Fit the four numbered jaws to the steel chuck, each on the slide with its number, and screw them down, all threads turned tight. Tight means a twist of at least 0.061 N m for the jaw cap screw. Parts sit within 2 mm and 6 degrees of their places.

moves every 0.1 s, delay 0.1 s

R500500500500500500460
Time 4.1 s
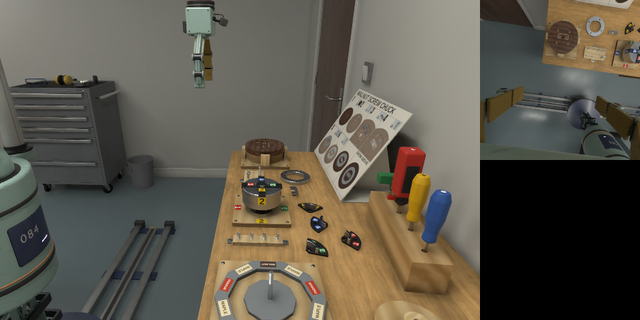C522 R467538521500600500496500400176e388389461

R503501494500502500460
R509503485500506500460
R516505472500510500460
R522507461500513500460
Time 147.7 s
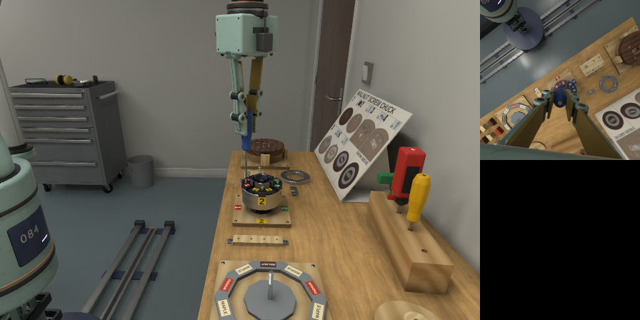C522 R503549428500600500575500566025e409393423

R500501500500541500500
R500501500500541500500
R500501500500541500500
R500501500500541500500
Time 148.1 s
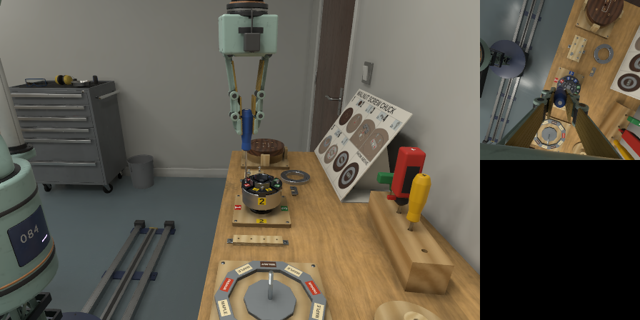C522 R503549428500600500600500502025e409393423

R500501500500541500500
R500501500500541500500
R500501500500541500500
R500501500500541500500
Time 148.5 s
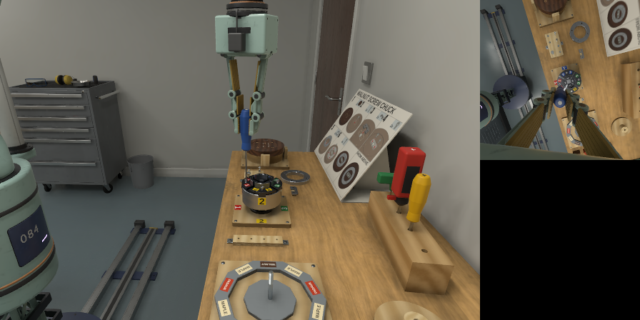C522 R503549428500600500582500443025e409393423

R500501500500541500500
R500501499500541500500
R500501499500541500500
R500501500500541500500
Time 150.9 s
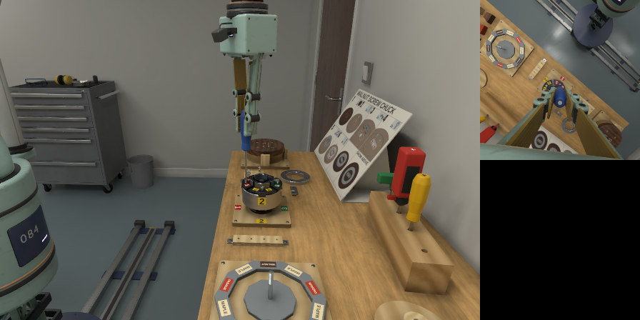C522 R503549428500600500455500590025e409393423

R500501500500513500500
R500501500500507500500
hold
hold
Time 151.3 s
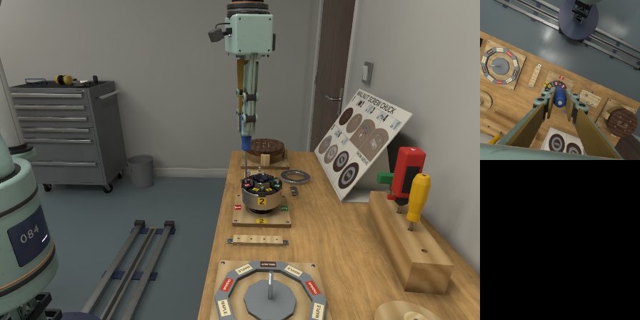C522 R503549428500600500478500598025e409393423

hold
R501497500499482500500
R500494500500465500500
R500494500500459500500
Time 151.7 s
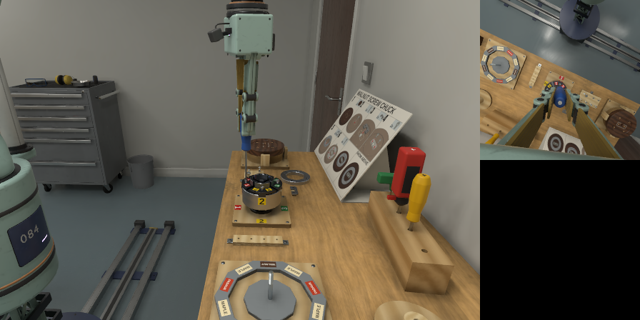C522 R503548428500600500460500592025e409393423

R500498500500460500500
R500500500500460500500
R500500500500460500500
R500500500500460500500
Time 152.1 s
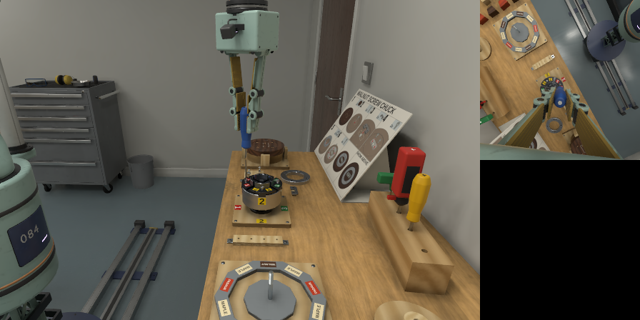C522 R503547428500600500415500552025e408393423

R500500500500460500500
R500500500500460500500
R500500500500460500500
R500500500500460500500
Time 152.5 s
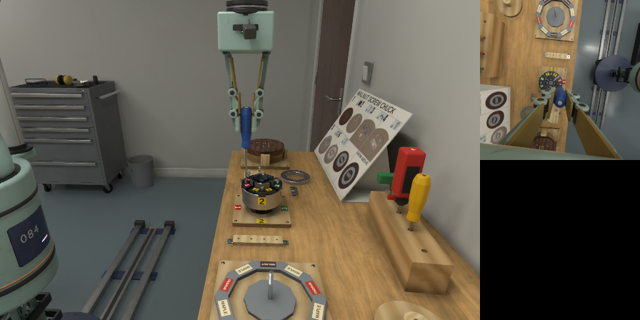C522 R503547428500600500400500501025e408393423

R500499500500460500500
R500499500500460500500
R500500500500460500500
R500500500499459500500
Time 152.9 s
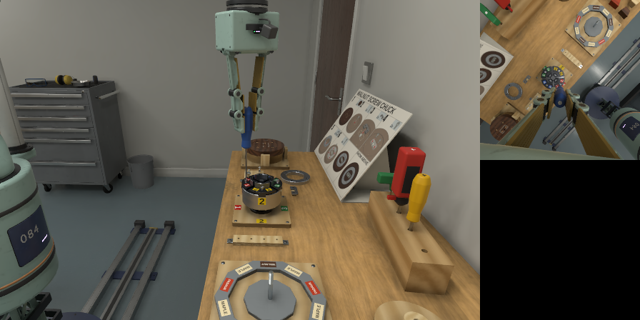C522 R503547428500600500422500437025e408393422

R500500500499459500500
R500500500500460500500
R500500499500460500500
R500500499500460500500
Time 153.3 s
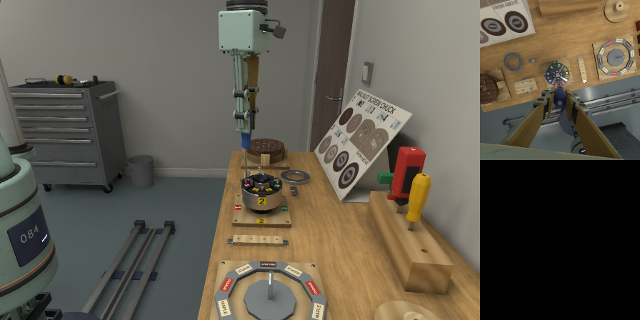C522 R503547428500600500466500406025e408393423

R500499500500459500500
R500500500500460500500
R500500500500460500500
R500500500500459500500
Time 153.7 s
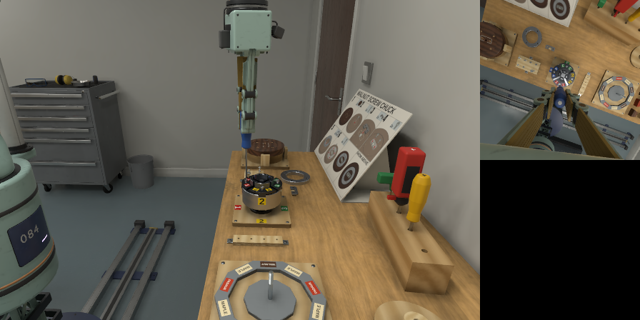C522 R503547428500600500533500406025e408393423

R500500500500459500500
R500499501500460500500
R501499501500460500500
R500500500500460500500
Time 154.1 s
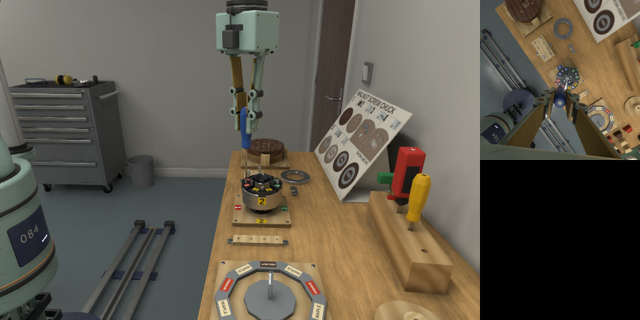C522 R503547428500600500582500443025e408393423

R500500500500460500500
R500500500500460500500
R500500500500459500500
R500500500500459500500
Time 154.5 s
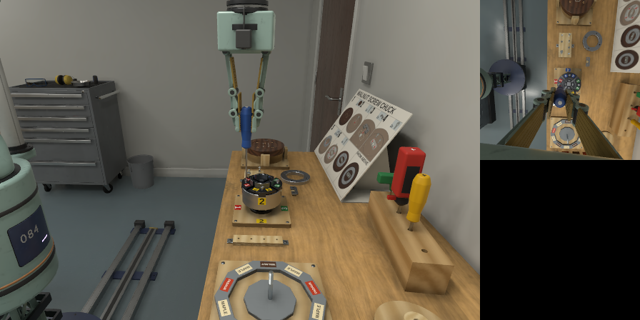C522 R503547428500600500600500500025e409393423

R500499500500460500500
R500499500500460500500
R500500500500459500500
R500501500500459500500
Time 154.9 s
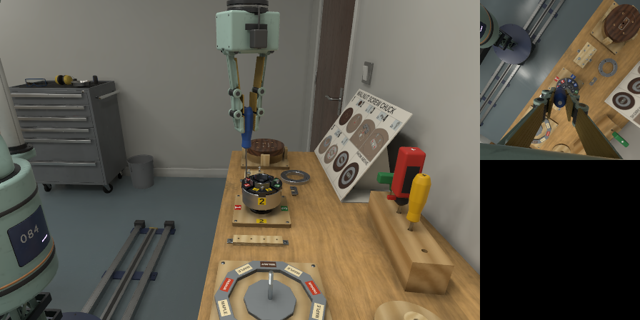C522 R503547428500600500581500558025e409393423

R500502500500463500500
R500504500500477500500
R500504500
R500503500500499499500
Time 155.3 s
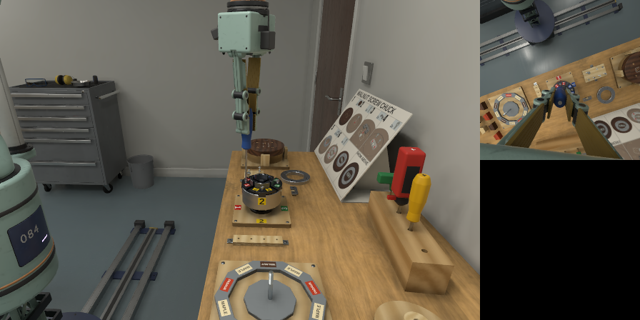C522 R503549428500600500549500587025e409393423

hold
hold
R501500500500500500500
R500500500500503500500
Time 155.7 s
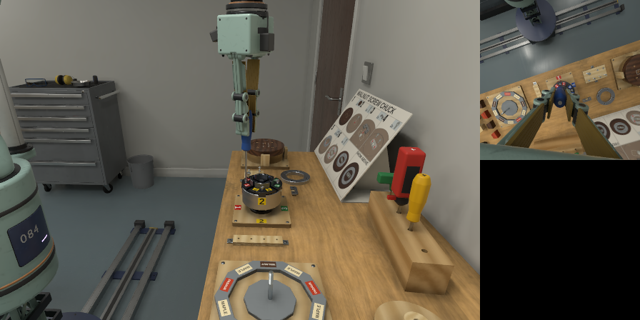C522 R503549428500600500549500587025e409393423

R500501500500517500500
R500501500500532500500
R500501500500539500500
R500501500500541500500
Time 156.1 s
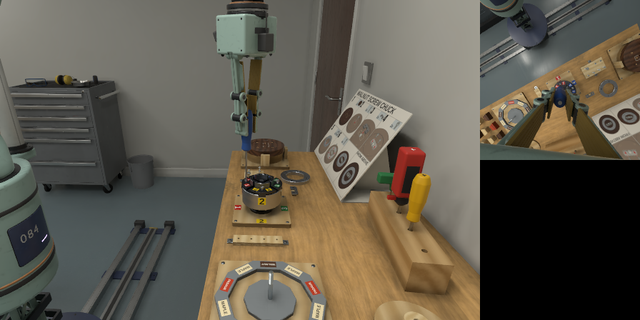C522 R503549428500600500569500573025e409393423

R500501500500541500500
R500501500500540500500
R500501500500540500500
R500501500500541500500
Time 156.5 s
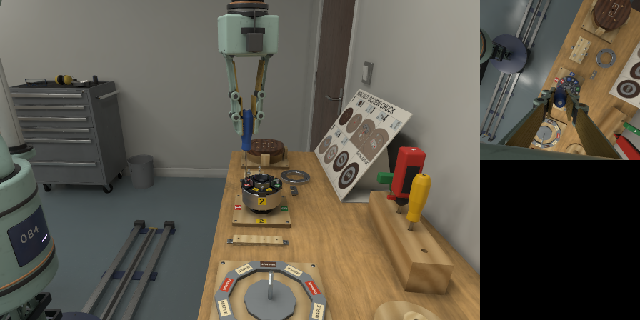C522 R503549428500600500599500512025e409393423

R500501499500541500500
R500501499500540499500
R500501500500540500500
R500501500500540500500
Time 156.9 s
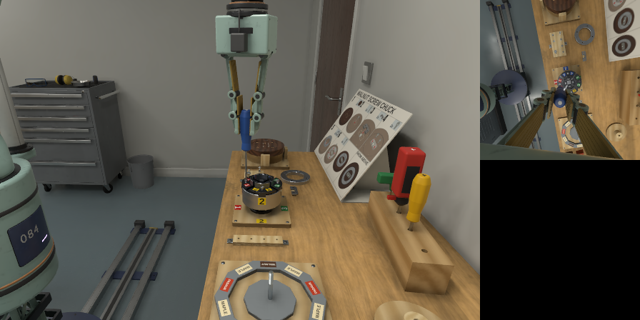C522 R503549428500600500588500452025e409393422

R500501500500541500500
R500501500500541499500
R500501500500540500500
R501501500500540500500
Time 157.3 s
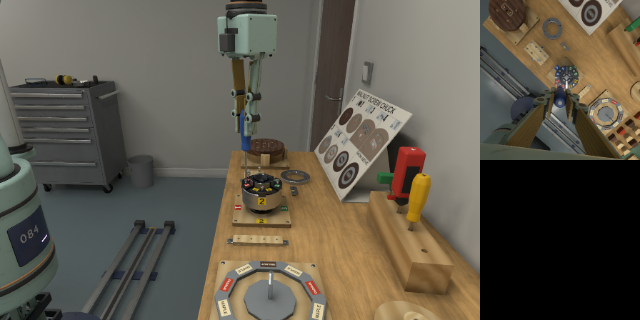C522 R503549428500600500550500414025e409393423

R500501500500541500500
R500501500500541500500
R500501500500540500500
R500501500500540500500
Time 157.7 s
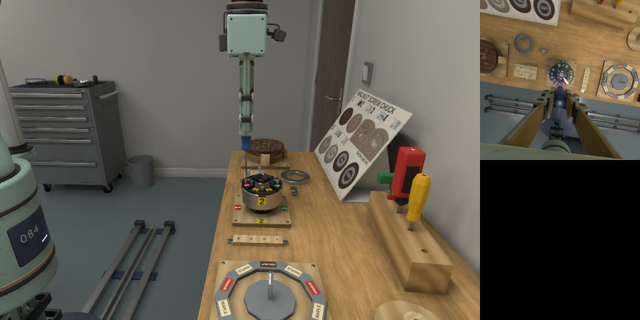C522 R503549428500600500491500400025e409393423

R500501500500540500500
R500501500500541500500
R500501500500541500500
R500501500500540500500
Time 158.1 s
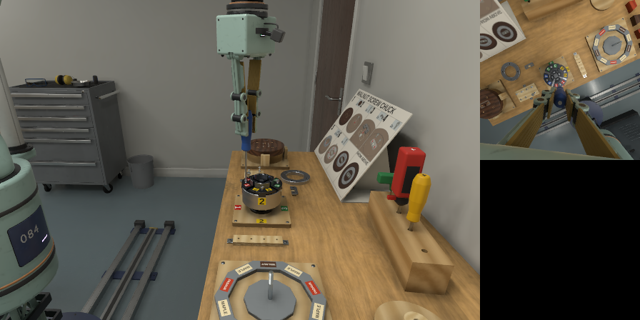C522 R503549428500600500435500424025e409393423

R500501500500540500500
R500501500500540500500
R500501500500540500500
R500501500500541500500
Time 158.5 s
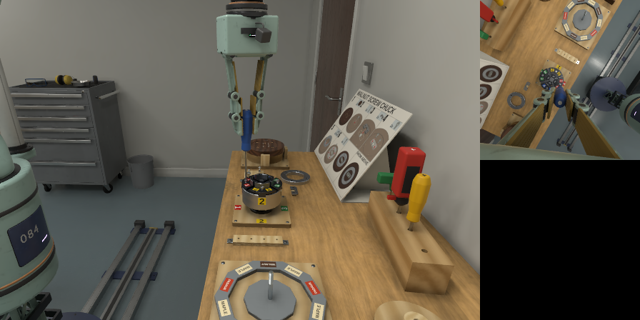C522 R503549428500600500403500476025e409393423

R500501500500541500500
R500501500500540500500
R501501500500540500500
R500501500500540500500
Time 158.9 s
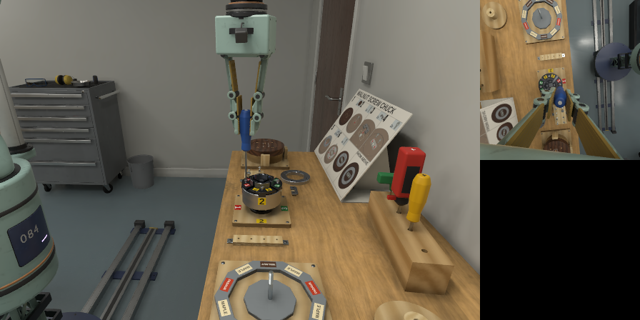C522 R503549428500600500407500536025e409393423

R500501500500541500500
R500501500500540500500
R500501500500535500500
R500501500500529500500
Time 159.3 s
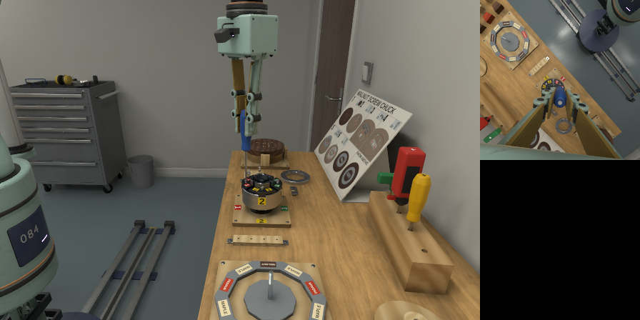C522 R503549428500600500451500587025e409393423

R500501500500521500500
R501501500500514500500
hold
hold
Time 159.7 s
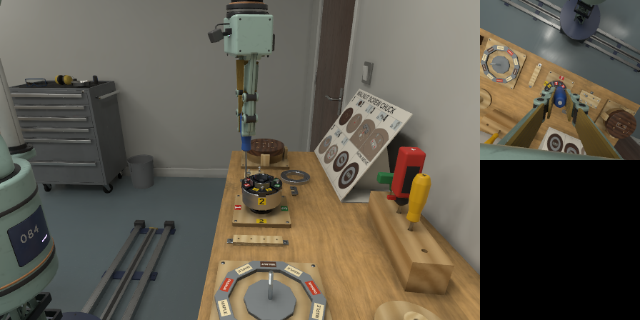C522 R503549428500600500477500597025e409393423

R500501500500500500500
hold
hold
R500497500500482500500
R500494500500465500500
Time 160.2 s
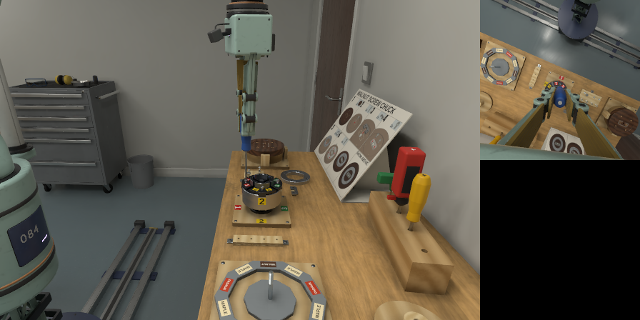C522 R503549428500600500468500595025e409393423

R500495500500460500500
R500498500500460500500
R500500500500460500500
R500499500500460500500
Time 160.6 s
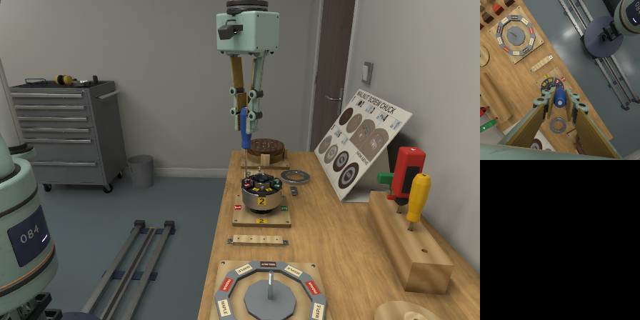C522 R503548428500600500424500565025e408393423

R500500500500460500500
R500500500500460500500
R500500500500459500500
R500499500500459500500
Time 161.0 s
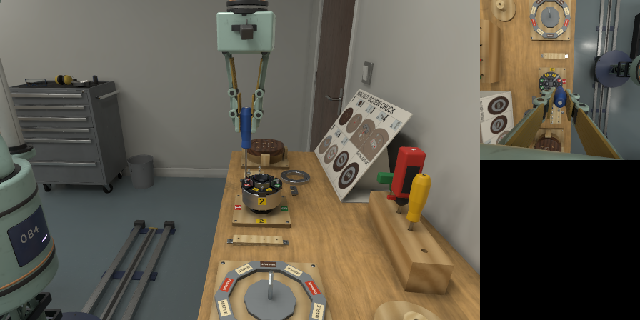C522 R503548428500600500400500501025e408393423

R500500500500460500500
R500500500500460500500
R500500500500460500500
R500500500500460500500
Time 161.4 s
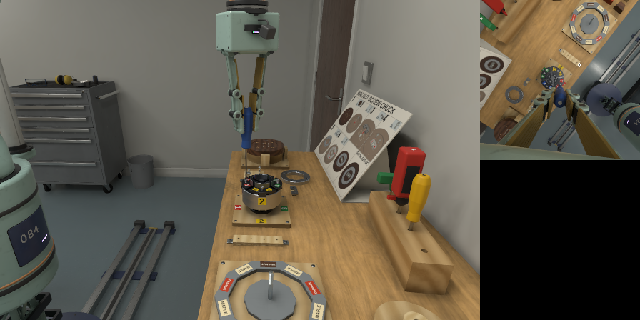C522 R503548428500600500418500443025e409393423

R500500499500460500500
R500500499500460500500
R500499500500459500500
R500499501500459500500
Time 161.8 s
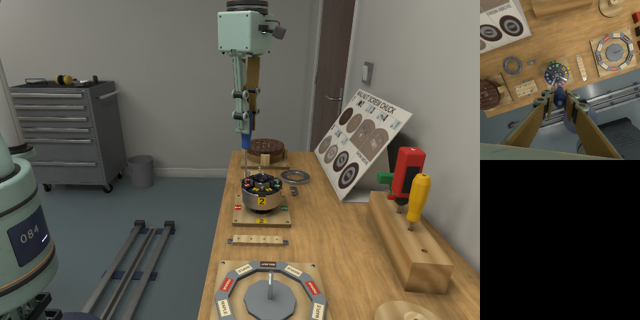C522 R503548428500600500466500406025e409393422

R500500500500460500500
R500500500500460500500
R500500500500460500500
R500500500500460500500
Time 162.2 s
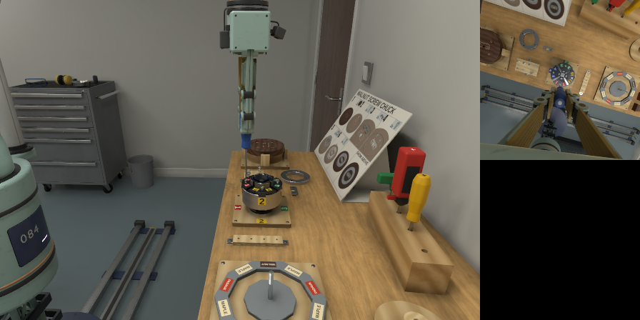C522 R503548428500600500518500402025e409393423

R500500500500459500500
R500500500500459500500
R500499500500460499500
R501500500500460499500
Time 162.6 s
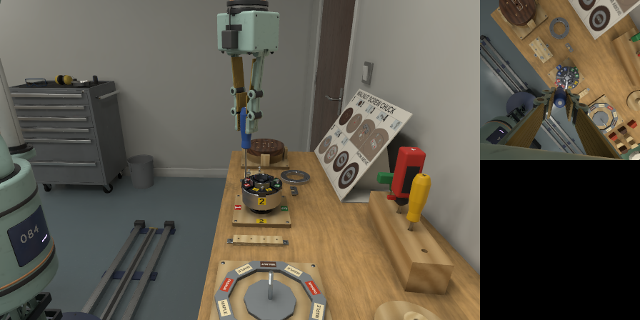C522 R503548428500600500572500431025e409393423

R500500500500460500500
R500500500500460500500
R500499500500459500500
R500499500500459500500
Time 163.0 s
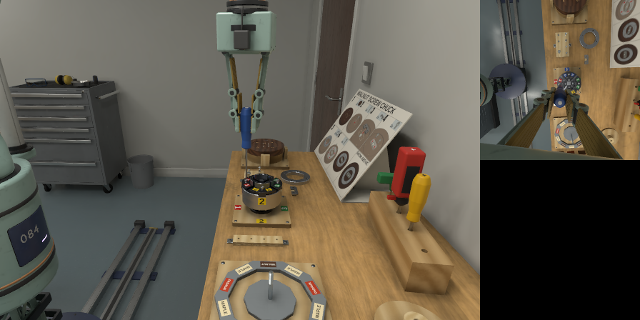C522 R503547428500600500600500493025e408393422

R500500500500460500500
R500500500500460500500
R500500500500460500500
R500500501500459500500
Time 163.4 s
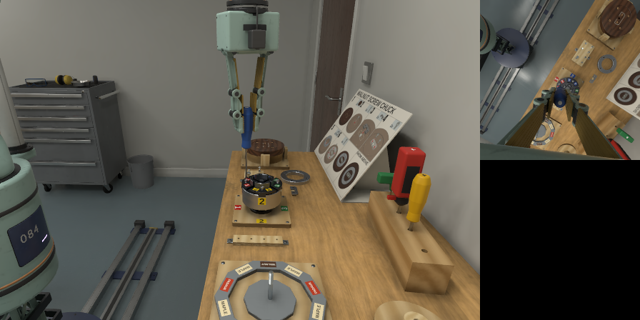C522 R503548428500600500586500551025e409393423

R500501501500459500500
R500502500500463500500
R500504499500477500500
R500504500
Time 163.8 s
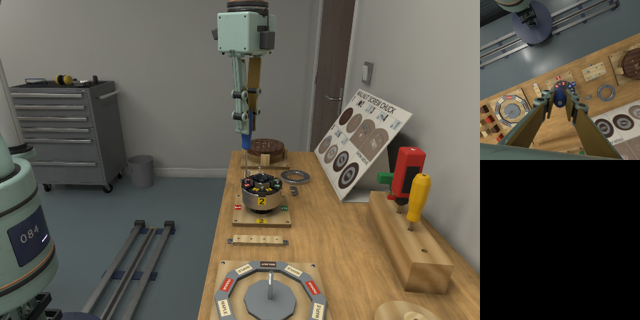C522 R503549428500600500549500587025e409393423

R500502500500499499500
hold
R500500500
R500500500500500500500
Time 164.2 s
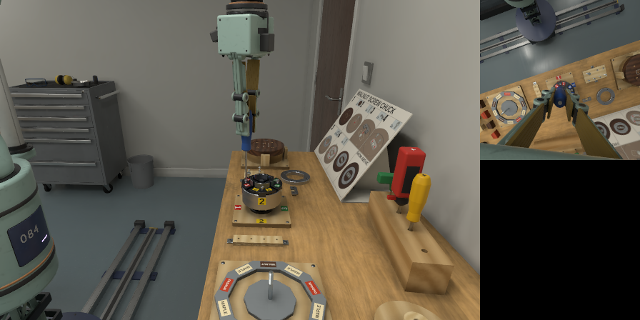C522 R503549428500600500549500587025e409393423

R500500500500503500500
R500501500500517500500
R500501500500532500500
R500501500500539500500
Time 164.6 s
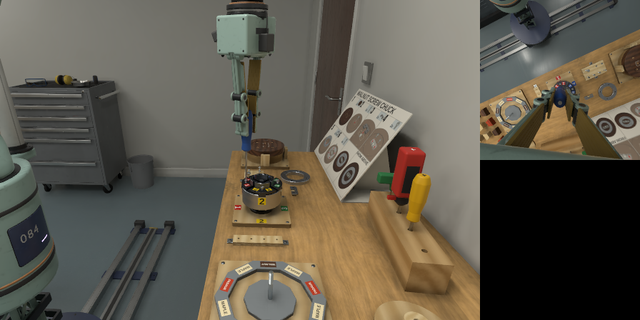C522 R503549428500600500563500578025e409393423

R500501500500541500500
R500501500500541500500
R500501500500540500500
R500501500500540500500
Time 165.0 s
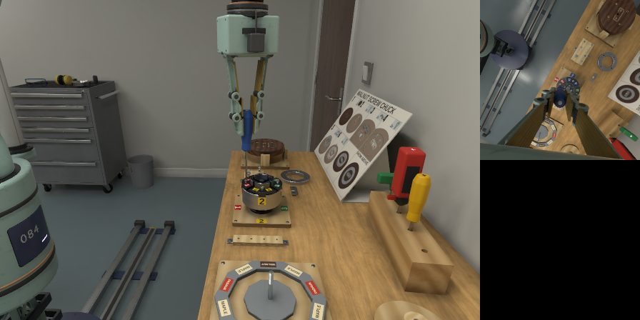C522 R503549428500600500598500519025e409393423

R500501500500541500500
R500501499500541500500
R500501499500540500500
R500501499500540500500
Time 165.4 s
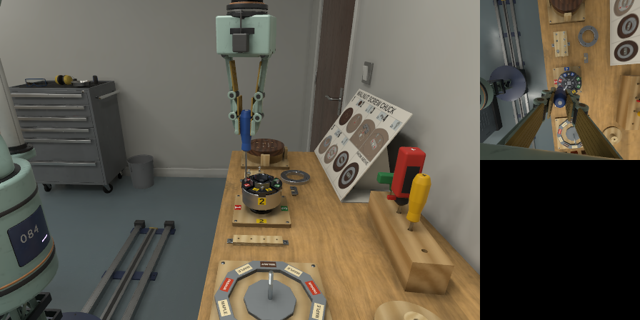C522 R503549428500600500591500459025e409393423

R500501500500540500500
R500501500499541500500
R500501500500541500500
R500501500500540500500
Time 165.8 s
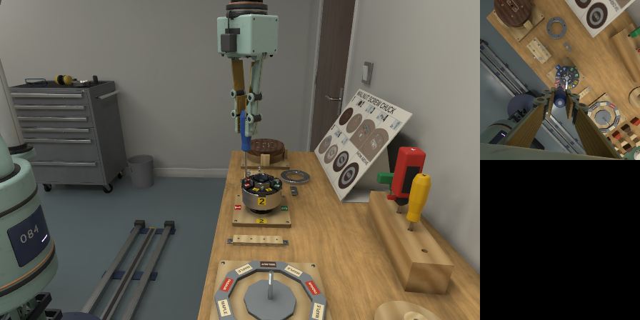C522 R503549428500600500557500418025e409393423

R500501500500540500500
R500501500500540500500
R500501500500540500500
R500501500500541500500
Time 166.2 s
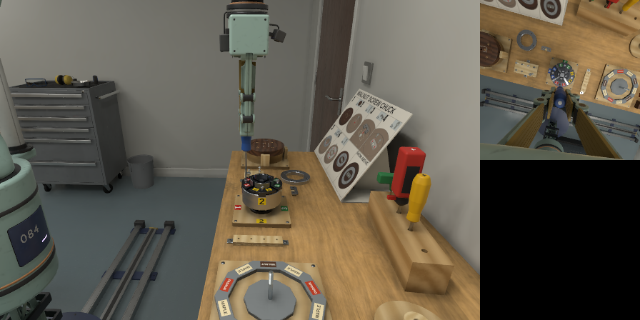C522 R503549428500600500491500400025e409393423

R500501500500541500500
R500501500500541500500
R500501500500540500500
R500501500500540500500
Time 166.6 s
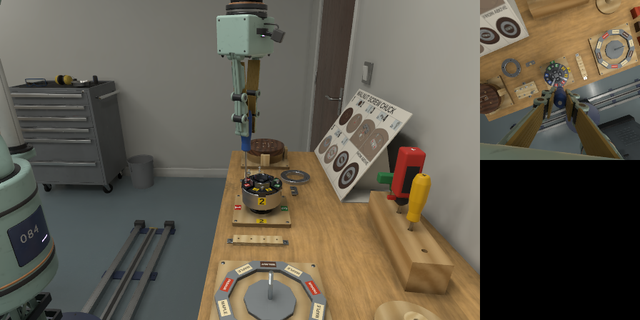C522 R503549428500600500441500419025e409393423

R501501500500540500500
R500501500500541500500
R500501500500541500500
R500501500500540500500
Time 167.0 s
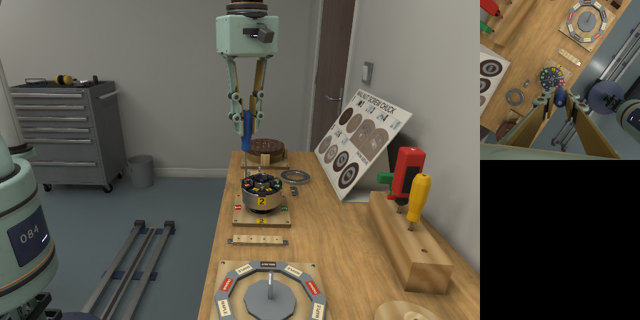C522 R503549428500600500405500469025e409393423

R500501500500540500500
R500501500500541500500
R500501500500540500500
R500501500500540500500
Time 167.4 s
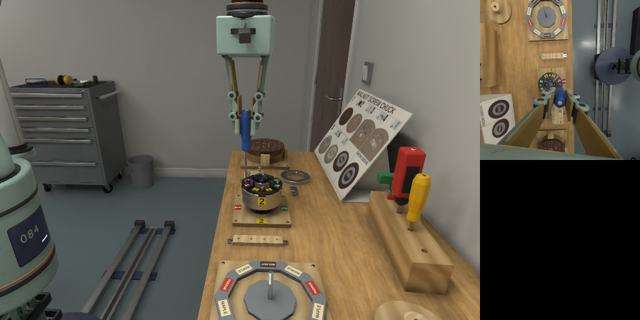C522 R503549428500600500404500529025e409393423

R501501500500541500500
R501501500500541500500
R500501500500539500500
R500501500500534500500
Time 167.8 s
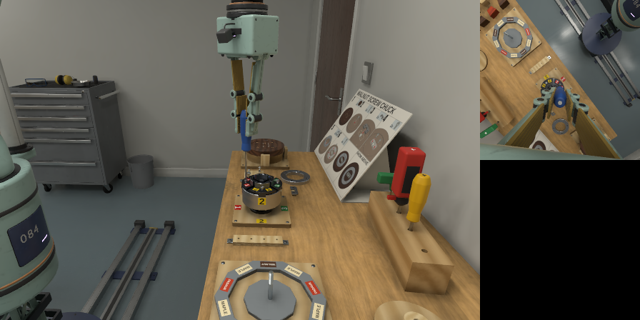C522 R503549428500600500445500583025e409393423

R500501500500529500500
R500501500500521500500
R500501500500514500500
R500501500500507500500
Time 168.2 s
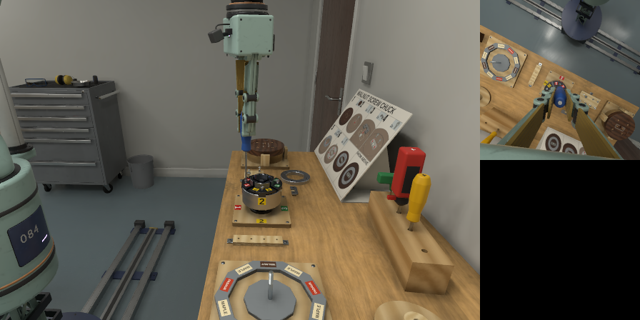C522 R503549428500600500476500597025e409393423

hold
hold
R500497500500482500500
R500494500500465500500
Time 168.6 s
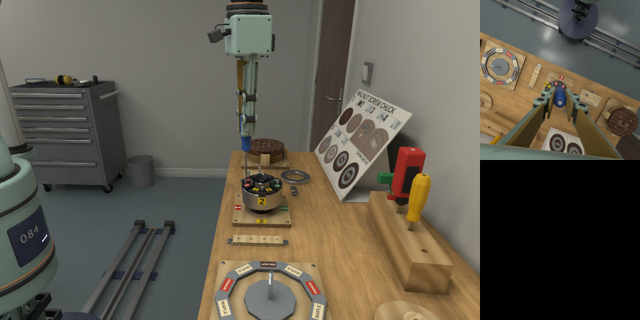C522 R503549428500600500475500597025e409393423

R500494500499460500500
R500498500500460500500
R500500500500460500500
R500500500500460500500
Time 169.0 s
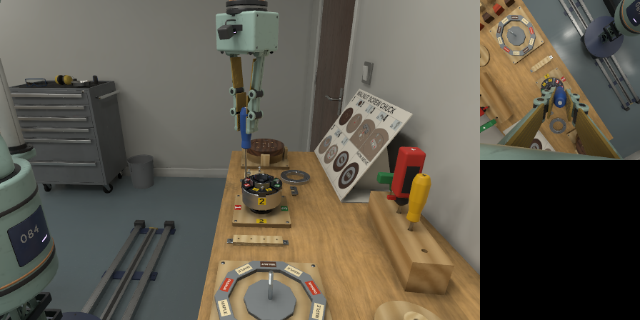C522 R503548428500600500419500559025e408393423

R500500500500460500500
R500500500500460500500
R500500500500459500500
R500499500500460500500
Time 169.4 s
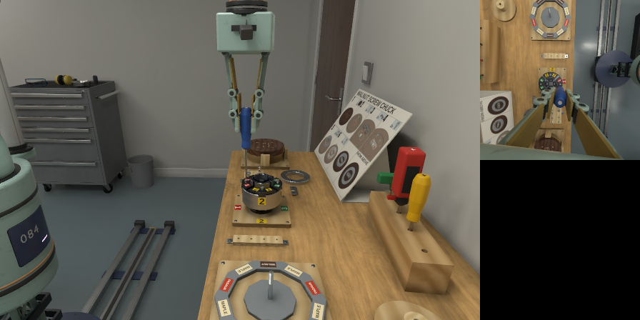C522 R503548428500600500400500501025e408393423

R500500500500460500500
R500500500500460500500
R500500500500460500500
R500499499499459500500
